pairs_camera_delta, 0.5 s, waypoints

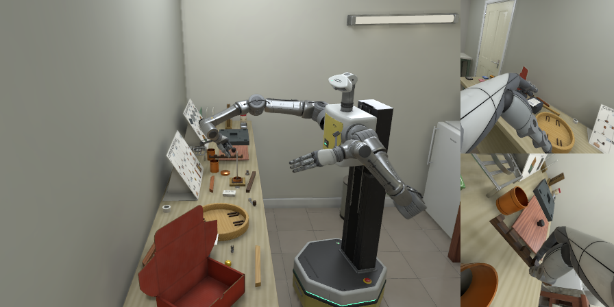R -7 10 2340, 51 83 24, 16 -36 92, 2, tips 16 37 134, 17 62 135, 7 48 68, -11 46 60. L 289 42 1612, -77 35 53, 55 -4 83, 104, tips 9 10 133, 25 -112 135, 6 -113 135, -11 -113 131. Base. Camera 948, -2 -93 -37

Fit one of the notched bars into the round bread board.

R: position x=+104 y=-149 z=-67 rotation rx=-7.0 ry=-18.6 rz=-7.8 grip=-2 thumb thumb_x=+1 thumb_y=+14 thumb_z=-4 index index_x=+2 index_y=-12 index_z=-5 middle middle_x=+0 middle_y=+0 middle_z=+0 | L: position x=+1 y=+0 z=+0 rotation rx=-0.1 ry=+0.0 rz=+0.1
